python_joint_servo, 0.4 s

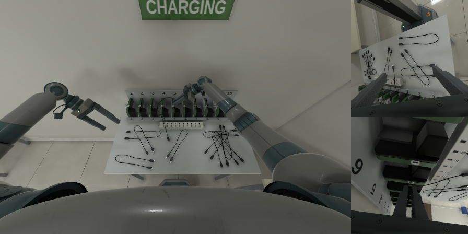R joints 47 16 -47 65 80 -71 -64, 696 5 142, 1 70 -71, -100 1 0, 11. L joints 23 65 -27 105 101 -88 23, 456 365 234, -16 -55 -82, 1 83 -56, 128. Torso joints 911. Base. Head 0 56. Camera 127 2 803, 56 0 -83, 0 -100 0
right.servo_j([0.817, 0.276, -0.812, 1.134, 1.400, -1.232, -1.124])
right.gripper.move(0.011)
left.servo_j([0.399, 1.126, -0.464, 1.836, 1.765, -1.542, 0.398])
left.gripper.move(0.128)
torso.move(0.911)
base.move(0.000, 0.000, 0.000)
head.move(-0.002, 0.977)

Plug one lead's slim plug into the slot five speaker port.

right.gripper.move(0.000)
